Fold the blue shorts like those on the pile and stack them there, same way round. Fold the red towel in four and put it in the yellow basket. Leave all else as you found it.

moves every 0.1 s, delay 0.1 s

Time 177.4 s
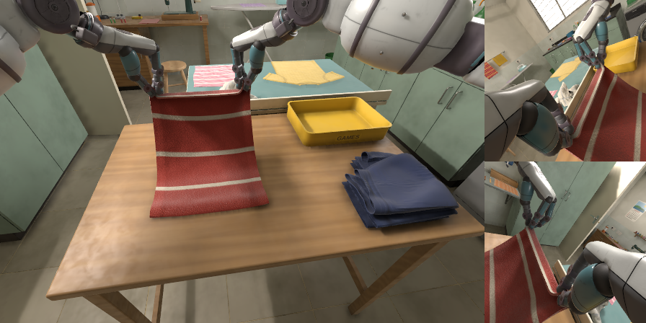C542 R500565403485598510419482556000t521547654i531563655m504559653e621536319 L440566393510598515443518420000t518456653i530439654m507437655e358548275 E490542

R499499506 L499499506
R499499508 L499499508
R499500510 L498499510
R498500511500501500500 L497499511500499500500
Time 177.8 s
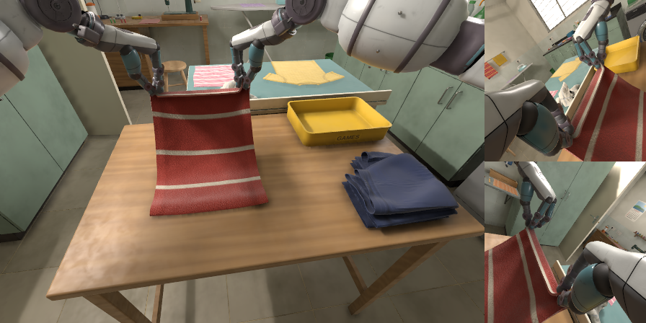C542 R499565406485598510419482556000t521547654i531563655m504559653e619536320 L440566396510598515443518420000t518456653i530439654m507437655e359548276 E490542

R498500512e493496504 L497499512
R498500512 L498499512
R499499512 L498499512
R498499512 L498500511
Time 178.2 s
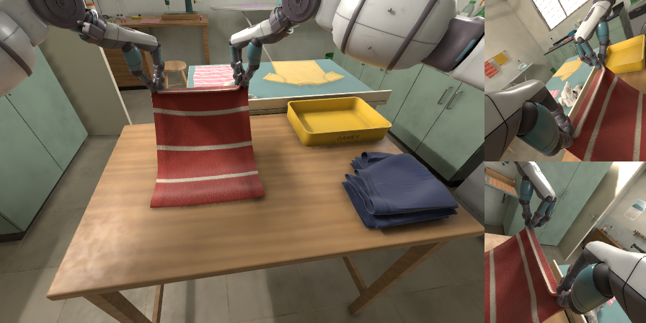C542 R498565411485598510420482557000t521547654i531563655m504559653e616535322 L439566401510598515443518420000t518456653i530439654m507437655e362548280 E490542

R498499512 L498500511
R498500511501500499500 L498499512500500500500e506495507
R499500511 L498499512
R499499511 L498499512
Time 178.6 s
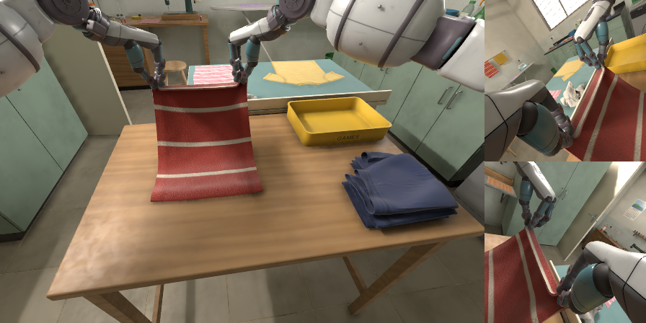C542 R497565416485598510420482557000t521547654i531563655m504559653e612536325 L438566406510598514443518420000t518456653i530439654m507437655e365548283 E490542

R499499511 L498499510
R498500510 L498499509
R498500507 L498499507
R500500504 L499499504
